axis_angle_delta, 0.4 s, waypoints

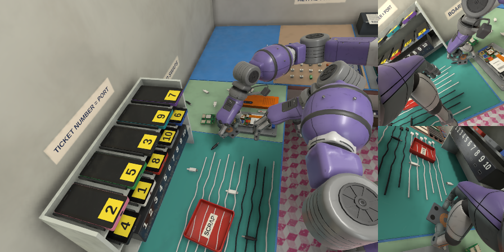R 600 -84 48, 0 0 -100, 56 83 0, 21, tips 16 21 107, 17 71 108, 6 44 70, -10 41 62. L 445 9 172, 0 0 -100, -100 0 0, 96, tips 15 12 123, 21 -106 124, 4 -106 125, -13 -107 122. Base. Camera 500 504 719, 28 -64 -71, -96 -25 -15

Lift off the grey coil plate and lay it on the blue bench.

right position: 0.6 2.6 -3.3; rotation: 0.01 0.00 1.00 16.0; gripper: 1.8; thumb: 0.1 0.2 -0.1; index: 0.0 -0.3 0.0; middle: 0.0 0.0 0.0; ring: 0.0 0.0 0.0
left position: 0.0 0.0 0.0
base: 0.0 0.0 0.0
